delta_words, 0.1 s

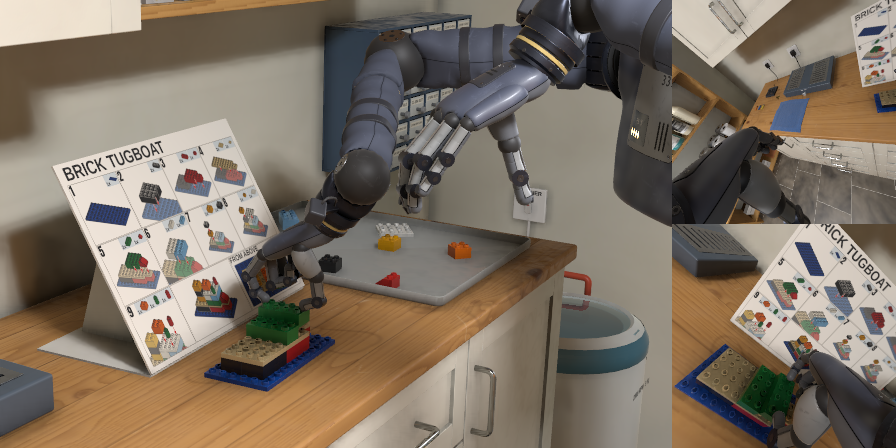R -59 526 1455, 0 100 0, -91 0 42, 30, tips 16 16 108, 16 78 108, 7 45 63, -10 42 56, -22 42 51. L 133 261 1056, 0 100 0, 98 0 20, 96, tips 15 12 123, 21 -106 124, 4 -106 125, -13 -107 122, -28 -104 102. Camera 589, 1 27 96, 100 -2 0

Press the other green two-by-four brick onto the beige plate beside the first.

R down 10 tipaway 0 close 15t500511497i501490497m500499501r499500501l501500501 L right 0
